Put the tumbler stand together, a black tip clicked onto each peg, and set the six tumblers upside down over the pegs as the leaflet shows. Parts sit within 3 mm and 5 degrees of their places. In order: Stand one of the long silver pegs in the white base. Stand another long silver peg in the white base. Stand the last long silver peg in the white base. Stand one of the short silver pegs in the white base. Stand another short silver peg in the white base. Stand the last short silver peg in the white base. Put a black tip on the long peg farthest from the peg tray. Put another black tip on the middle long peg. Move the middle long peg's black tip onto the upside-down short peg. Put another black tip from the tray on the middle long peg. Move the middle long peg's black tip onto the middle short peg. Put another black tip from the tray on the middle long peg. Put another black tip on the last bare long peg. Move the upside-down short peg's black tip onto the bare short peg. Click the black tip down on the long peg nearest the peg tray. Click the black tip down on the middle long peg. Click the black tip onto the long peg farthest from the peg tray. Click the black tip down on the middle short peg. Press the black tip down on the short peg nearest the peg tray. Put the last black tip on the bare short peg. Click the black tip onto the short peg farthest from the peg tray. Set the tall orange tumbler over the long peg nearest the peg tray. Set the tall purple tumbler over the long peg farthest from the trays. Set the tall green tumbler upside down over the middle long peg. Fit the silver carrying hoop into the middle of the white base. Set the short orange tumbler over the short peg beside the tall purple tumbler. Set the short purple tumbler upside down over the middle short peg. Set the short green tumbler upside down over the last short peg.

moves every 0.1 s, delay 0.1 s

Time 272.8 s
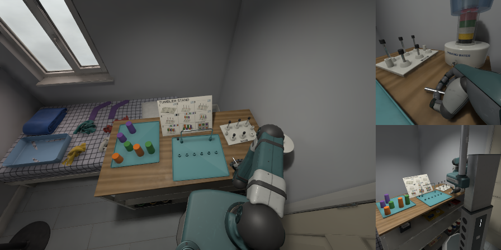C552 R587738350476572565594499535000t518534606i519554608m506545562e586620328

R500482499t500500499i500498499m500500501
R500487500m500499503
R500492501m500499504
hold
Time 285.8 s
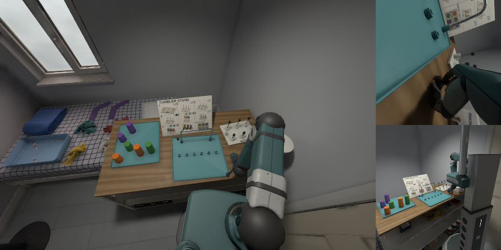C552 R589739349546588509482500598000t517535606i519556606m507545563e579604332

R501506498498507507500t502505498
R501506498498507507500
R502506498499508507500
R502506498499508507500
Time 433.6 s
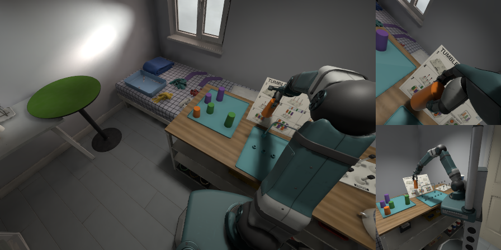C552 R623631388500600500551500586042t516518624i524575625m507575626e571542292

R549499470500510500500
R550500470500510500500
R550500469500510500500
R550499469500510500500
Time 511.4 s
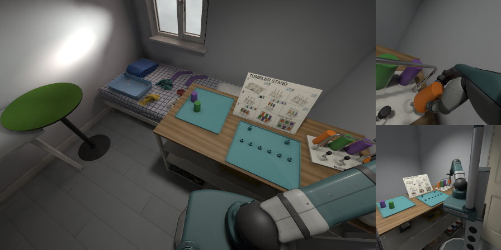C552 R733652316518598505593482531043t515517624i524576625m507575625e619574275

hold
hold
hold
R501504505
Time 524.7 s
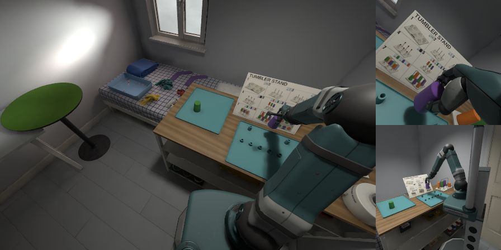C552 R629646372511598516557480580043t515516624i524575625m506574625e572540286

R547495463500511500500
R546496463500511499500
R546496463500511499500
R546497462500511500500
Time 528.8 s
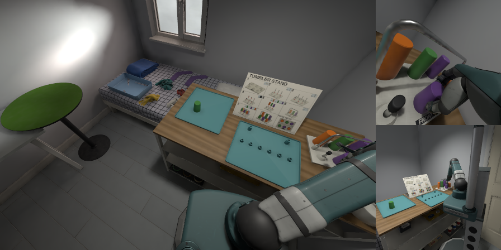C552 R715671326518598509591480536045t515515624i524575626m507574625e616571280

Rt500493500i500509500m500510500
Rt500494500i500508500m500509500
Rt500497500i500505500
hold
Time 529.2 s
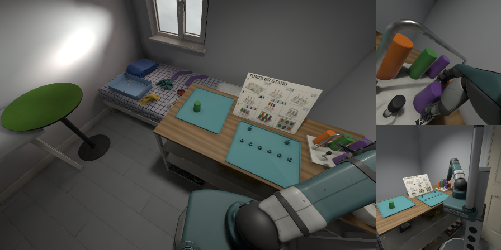C552 R715671325518598509591480536059t515509624i524583626m507582625e616571280

R500495500t500501500
R500485500
R495480500
R487481499
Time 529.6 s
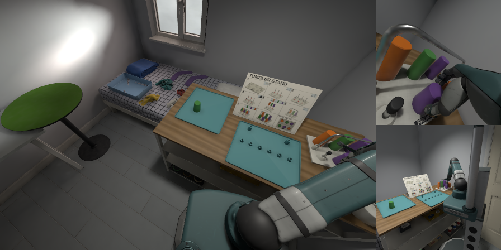C552 R714667325518598509591480536060t515509624i524584626m507585625e614568280

R475485499500498500500
R460488500500497500500
R450491502500496500500
R447493503500496500500
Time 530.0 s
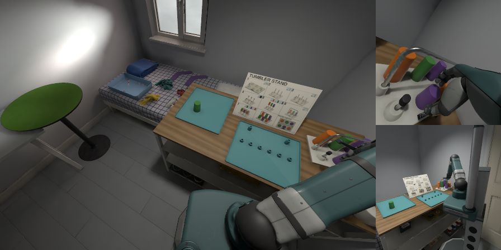C552 R701661325518598510590479538060t515509624i524584626m507585625e605556278

R446494506500495501500
R446495508499494501500
R445496511499493501500
R446497513500493501500
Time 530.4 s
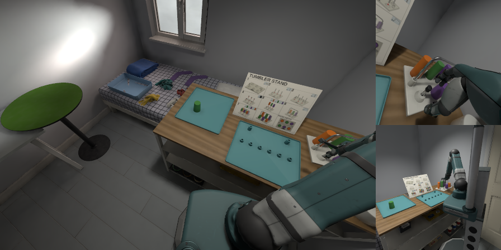C552 R682658327518598511587479544060t515509624i524584626m507585625e596548277

R447497516500492501500
R447498519500491501500
R448500522500490501500
R449501525500489501500
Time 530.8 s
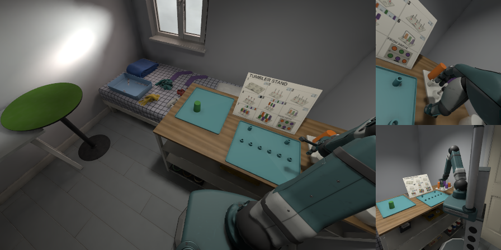C552 R659657333516598513582479554060t515509624i524584626m507585625e585542277

R451502528499489501500
R453502531500488501500
R453503534500488501500
R454503535500487500500
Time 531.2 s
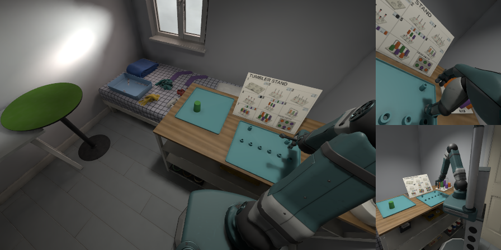C552 R639658344514598514572480567060t515509624i524584626m507585625e577539280

R455503536500487500500
R455504537500487501500
R455504538500488501500
R456504539500488501500
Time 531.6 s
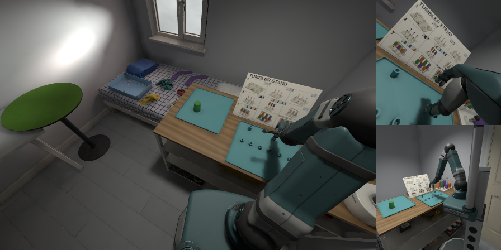C552 R621659358511598516558480579060t515509624i524584626m507585625e572539285

R456505539500488500500
R455504538501488500500
R454504536501488500500
R454503535500488500500
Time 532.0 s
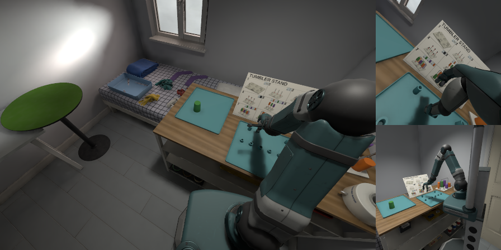C552 R600661375508598518542480589060t515509624i524584626m507585625e566542294

R453503534500488500500
R451503532500489501500
R450502530500489501500
R450501529500489500500
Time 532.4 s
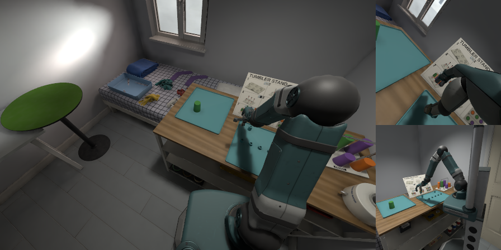C552 R581662388505598518526481595060t515509624i524584626m507585625e560545301

R449500528501489500500
R449500527501490500500
R449500527500490500500
R450501528500490500500
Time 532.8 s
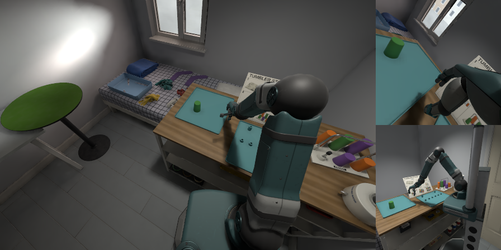C552 R563662399503598519513481597060t515509624i524584626m507585625e555548305

R451501529500491500500
R452501530500492501500
R453501531501492501500
R454501532501492500500
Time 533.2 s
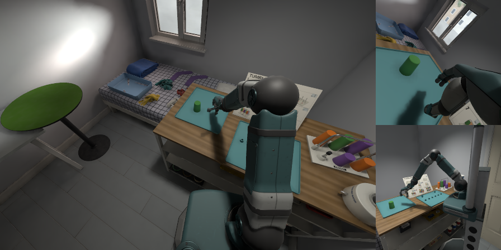C552 R541663412500598518498482598060t515509624i524584626m507585625e546555313

R455501531501493500500
R457501530500493500500
R464500524500495500500
R474500516501496500500
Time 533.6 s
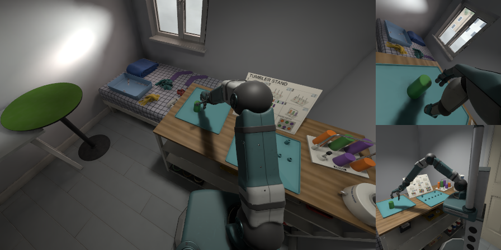C552 R523663426498598518487482598060t515509624i524584626m507585625e539563320

R484500509
R491500505
R495499503
R498500501500500500500
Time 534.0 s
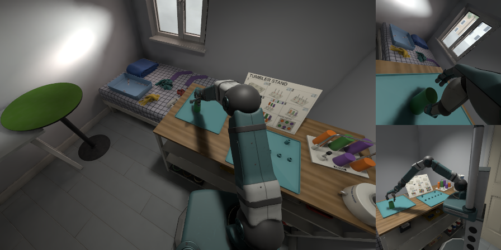C552 R517663429497598519485481597060t515509624i524584626m507585625e537566321

hold
hold
hold
R503504504
R506509507500501500500
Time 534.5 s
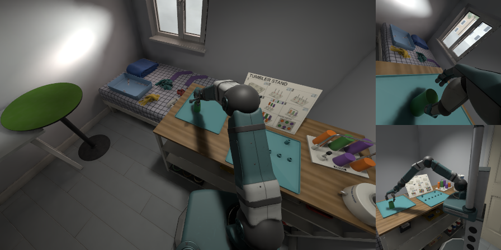C552 R516663429497598519484481597060t515509624i524584626m507585625e537566322

R505516506
R502520502
R500518500
R500512500
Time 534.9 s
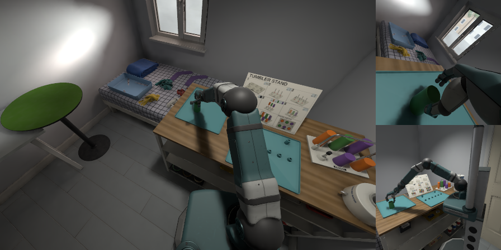C552 R518671432497598518485481597060t515509624i524584626m507585625e537571325

R500507500
R500504500
hold
hold
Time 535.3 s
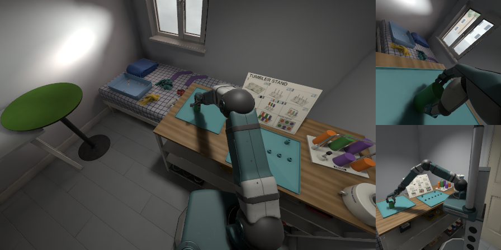C552 R518673432497598519485481597060t515509624i524584626m507585625e537573326

hold
Rt500505500i500495500m499495500
hold
Rt500505500i500495500m500495500
Rt500504500i500495500m500495500
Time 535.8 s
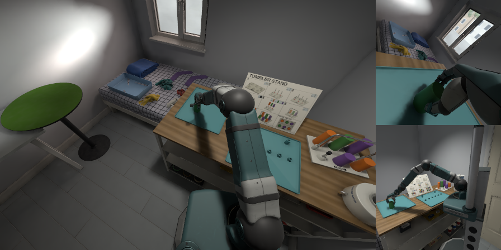C552 R518673432497598519485481597051t515513624i524580626m506580625e537573326

Rt500504500i500495500m500495500
Rt500504500i500495500m500495500
Rt500499500i500499500m500495500
Rt500501500i500499500m500499500
Rt500505499i499497499m500499499
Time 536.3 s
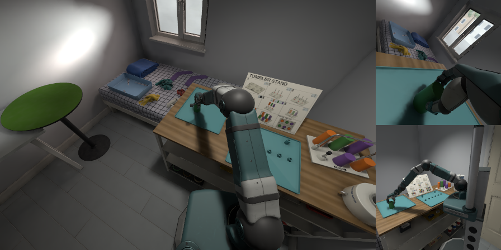C552 R518673432497598519485481597046t515514625i524576626m506575626e537573326

Rt501511499i499495499m500498499
Rt501512498i499495499m500496499
hold
R503497498i500494499m500495499
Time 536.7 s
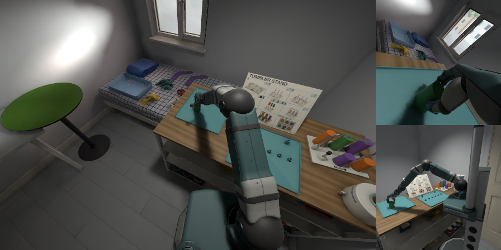C552 R518673432497598519485481597043t515517624i524575625m506575625e537573326

R508491495501501500500i500493499
R519486488501503501500t500510499
R532485480500505500500
R542486475499506500500
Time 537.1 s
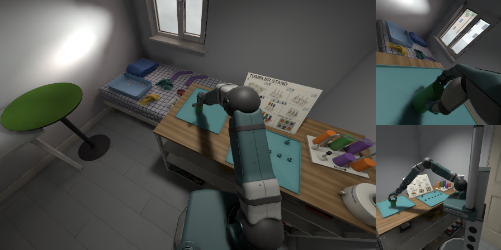C552 R523670428498598520488480597043t515516624i524575625m506574625e539569324

R546487473499507500500
R547488472500508500500
R548488472500508500500
R548489472499508500500
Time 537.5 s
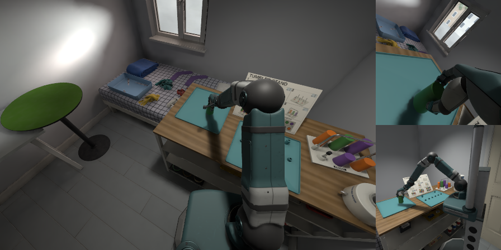C552 R542664416500598520499480598043t515516624i524575625m506574625e546558316

R548490472499509500500
R548491472500509500500
R549492472500509500500
R549493471499509500500
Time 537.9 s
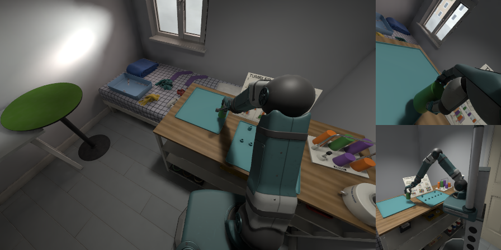C552 R562660404502598520512480597043t515516624i524575625m506574625e554550308

R549493471499510500500t502511498
R549493471499510500500
R549494471500510499500
R549495470500511499500
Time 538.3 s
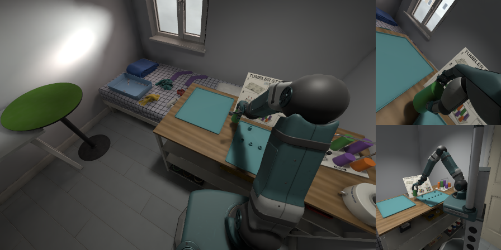C552 R581657392505598519526481595043t515516624i524575625m506574625e560545300

R549495470499511500500
R549495470499511500500
R549496470500511500500
R549496470500512500500
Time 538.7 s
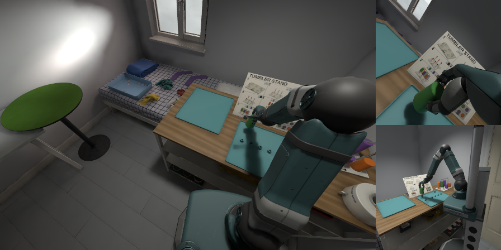C552 R601655380508598518541481589043t516516624i524575625m506574625e565541293

R549496469500512500500
R549496469499511499500
R549495469499511499500
R549495469500512500500
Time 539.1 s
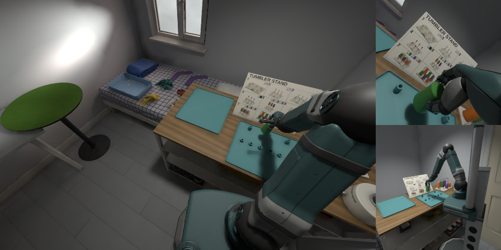C552 R621653367511598516555481581043t516516624i524575625m506574625e570540287

R549495469500512500500
R549495469500511499500
R549495469500511499500
R549495469499511500500
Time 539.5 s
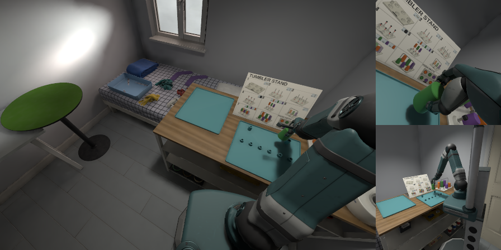C552 R641651355513598514568480571043t516516624i524575625m506574625e576540282

R549494469499511500500
R549494469500511499500
R549494469500510499500
R549495471500510500500
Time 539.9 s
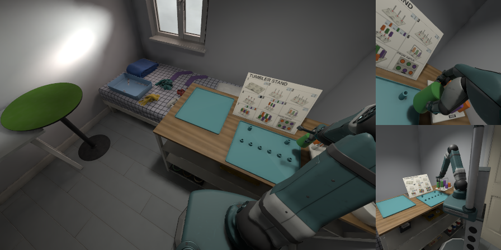C552 R661649342515598512578481559043t516516624i524575625m506574625e582541279

R550497473500509500500
R551500478500508499500
R550505484500507499500
R543507490500505499500
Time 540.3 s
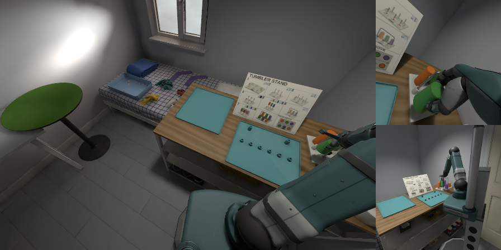C552 R682648333516598510586481548043t516516624i524575625m506574625e590544277

R530507495500503499500
R518505498
R510503499
R505502499500500500500
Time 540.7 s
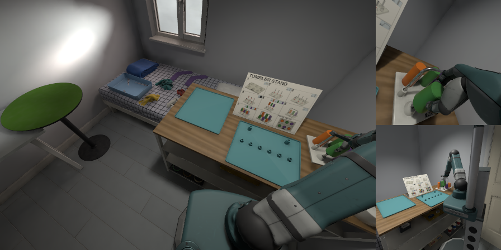C552 R693651331517598509587481545043t516516624i524575625m506574625e598551278

hold
R500500500
hold
R500500500500500500500
R500504501
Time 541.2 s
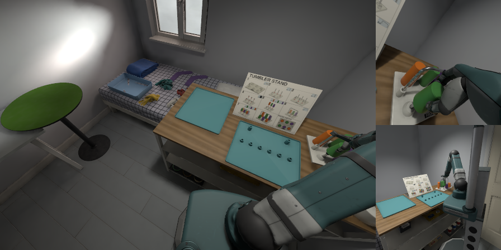C552 R694652331517598509587481545043t516516624i524575625m506574625e599552278

R499510502
R499520502
R500529501
R500530501t500511499
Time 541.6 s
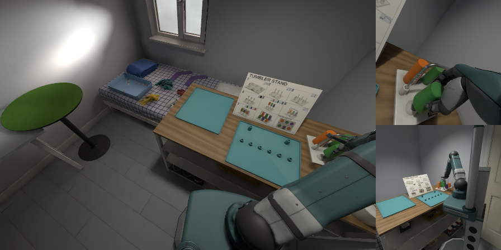C552 R694660331517598509587481545043t516516624i524575625m506574625e603555280

R500524502500500499500
R500518502
R501514502
R501511502500500500500
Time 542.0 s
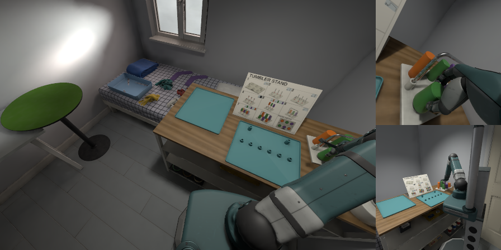C552 R694668332518598509587480545043t515516624i524575625m506574625e606559282

R500508501
hold
R500501500
hold
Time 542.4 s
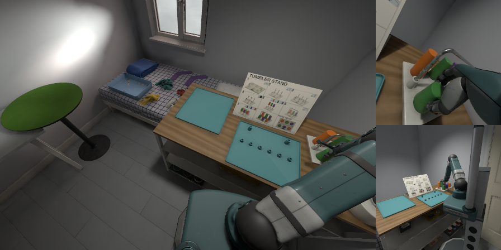C552 R694670332518598509587480545043t515516624i524575625m506574625e607561283

hold
Rt501508499i499496500m500496499
Rt500503500i500499500m500499500
Rt500499500i500501500m500501500
Rt500497500i500503500m500503500
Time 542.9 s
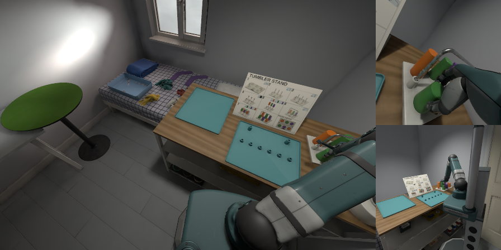C552 R694670332518598509587480545044t515516624i524575626m506575625e607561283

Rt500495500i500505500m500505500
Rt500492500i500509500m500510500
Rt500495500i500507500m500507500
Rt500498500i500504500
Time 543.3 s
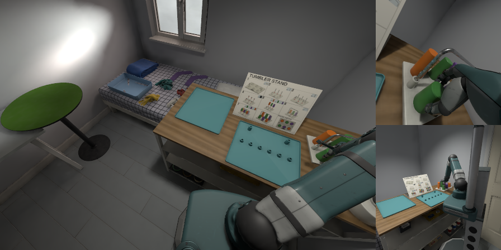C552 R694671332518598509587480545058t515510624i524583626m507582625e607561283

R500498500
R500489500
R499479499
R496473492500501500500
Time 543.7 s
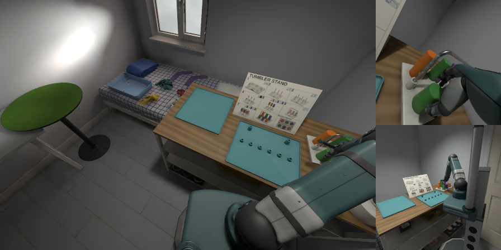C552 R694667332518598509587480545060t515509624i524585626m507584625e606560283

R493470483500502500500
R490466473500503500500
R488461469500504501500
R492455476500503501500
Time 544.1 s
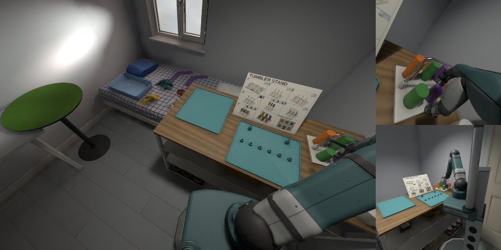C552 R691654324518598509589480542060t515509624i524585626m507584625e599551277

R498454486500502500500
R502462494
R502474498
R502485500
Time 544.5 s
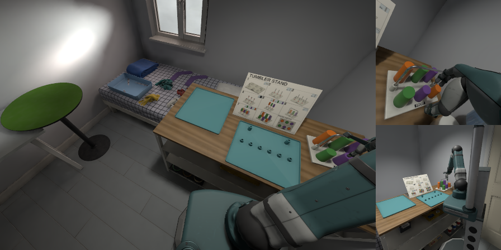C552 R690637319519598508590479539060t515509624i524585626m507584625e589542271

R501493500
R501497500
hold
hold
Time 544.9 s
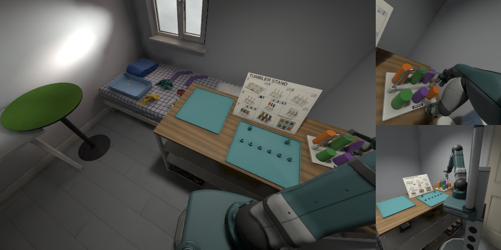C552 R690634319519598508590480539060t515509624i524585626m507584625e588541270

hold
hold
hold
hold
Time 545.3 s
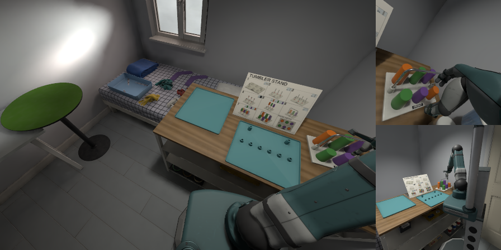C552 R690634319519598508590480539060t515509624i524585626m507584625e588541270

hold
hold
hold
hold
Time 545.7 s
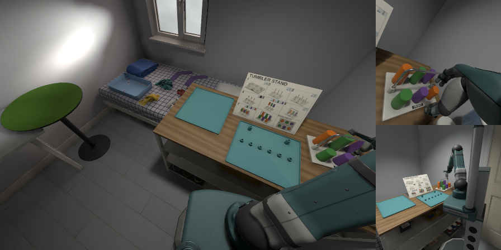C552 R690634319519598508590480539060t515509624i524585626m507584625e588541270

done
